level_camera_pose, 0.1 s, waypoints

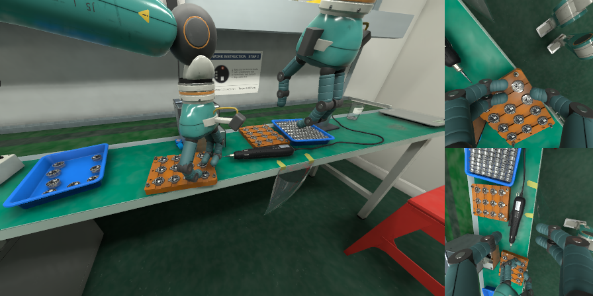R 148 92 301, -6 96 28, 41 28 -87, 56, tips 0 -37 146, 12 36 147, -12 36 147. L -39 210 249, 2 100 -7, -40 -5 -92, 31, tips 0 25 130, 12 -23 131, -12 -24 131. Base. Head -18 31. Camera 238, 0 52 85, 100 0 0
R537523325494596528541528413056t500500500i500500500m500500500 L490552312502600493460495408031t500500500i500500500m500500500 B500500500 E500500

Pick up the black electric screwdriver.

R536526326494595529535530411052t500502500i500498500m500498500 L489551312501600494460495408058t500512507i500482512m500482512 B500501500 E501500
